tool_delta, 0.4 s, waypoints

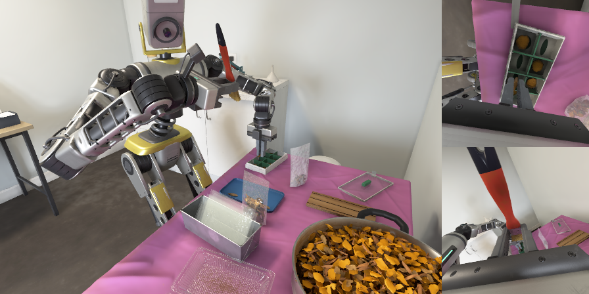R 15 123 619, 71 7 70, 67 25 -70, 25. L 150 473 942, 0 100 0, 76 0 -65, 9. Base. Camera 520, -1 42 91, 100 4 0

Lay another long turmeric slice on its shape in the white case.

R500500500500500500490 L500500517500500501499 B500500500
